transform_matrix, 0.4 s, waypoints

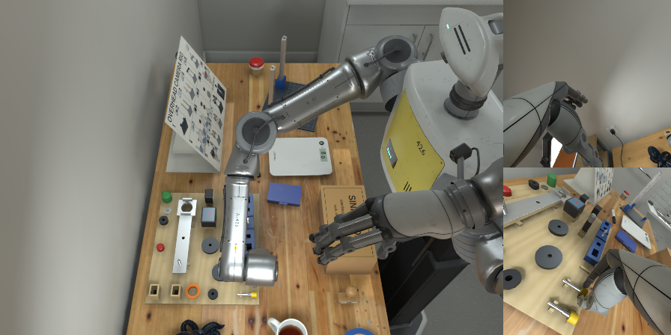R 491 69 28, 4 18 -98, -17 -97 -19, 8, tips 16 33 134, 17 67 136, 7 47 80, -11 44 71. L 383 290 658, 49 3 -87, -87 -1 -49, 104, tips 9 10 133, 25 -112 135, 6 -113 135, -11 -113 131. Base. Camera 571 541 1229, -9 -58 -81, -99 16 0
right matrix: 0.985 -0.169 0.039 0.491 -0.174 -0.968 0.182 0.069 0.007 -0.186 -0.983 0.028; gripper: 0.008; thumb: 0.016 0.033 0.134; index: 0.017 0.067 0.136; middle: 0.007 0.047 0.080; ring: -0.011 0.044 0.071
left matrix: 0.027 -0.872 0.489 0.383 -0.999 -0.012 0.033 0.290 -0.023 -0.490 -0.871 0.658; gripper: 0.104; thumb: 0.009 0.010 0.133; index: 0.025 -0.112 0.135; middle: 0.006 -0.113 0.135; ring: -0.011 -0.113 0.131
base: 0.000 0.000 0.000

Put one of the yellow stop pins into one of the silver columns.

right matrix: 0.985 -0.169 0.038 0.491 -0.173 -0.967 0.187 0.071 0.005 -0.190 -0.982 0.026; gripper: 0.000; thumb: 0.016 0.040 0.133; index: 0.018 0.056 0.134; middle: 0.006 0.047 0.080
left matrix: 0.027 -0.872 0.489 0.384 -0.999 -0.012 0.033 0.291 -0.023 -0.489 -0.872 0.658
